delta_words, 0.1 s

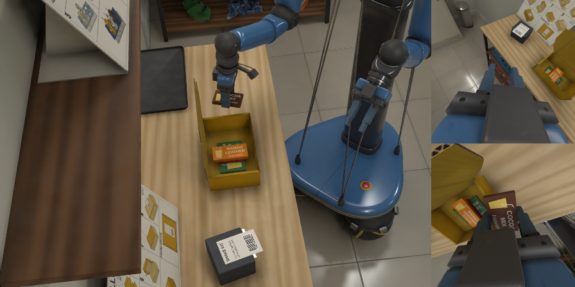R -76 1448 1347, -6 100 -6, 22 7 97, 57. L 287 1294 1072, -50 58 -64, -78 2 63, 35. Base. Camera 1580, -6 78 62, 100 8 0

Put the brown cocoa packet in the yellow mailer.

R right 1 down 6 near 61 tipaway 2 ccw 7 tipright 2 close 4 L right 0 B500500500
